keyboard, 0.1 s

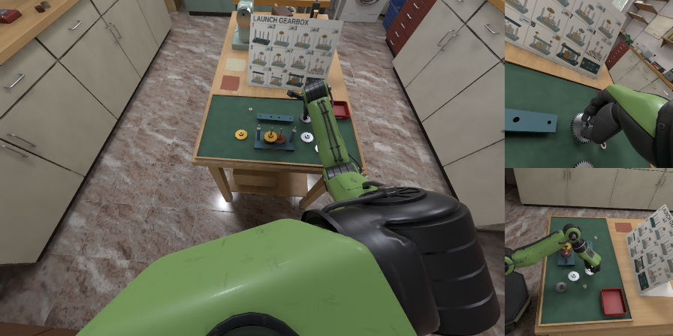R 245 572 554, 0 100 -1, 53 0 85, 10, tips 15 34 124, 25 58 125, 6 60 125, -10 44 55. Base. Camera 639, 0 89 45, 100 0 0

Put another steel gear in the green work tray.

> f9 x10
